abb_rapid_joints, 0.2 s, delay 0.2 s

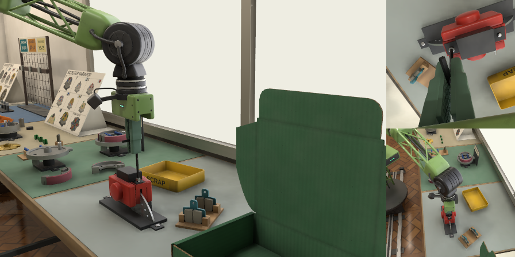R joints 6 46 66 0 68 -50, 1026 -97 151, 0 0 -100, -70 71 1, 4. Torso joints 538. Base. Camera 1286 -922 395, -15 97 -21, 99 15 -2
MoveAbsJ [5.7,46.1,66.2,0.1,68.0,-50.3], vmax, fine, tool0;
g_MoveTo 4.3;
Set_torso [538.4];
Set_base [0.0,0.0,0.0];

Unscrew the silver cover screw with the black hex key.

MoveAbsJ [5.7,46.3,65.6,0.0,68.1,-88.0], vmax, fine, tool0;
g_MoveTo 0.0;
Set_base [0.0,-0.1,0.0];
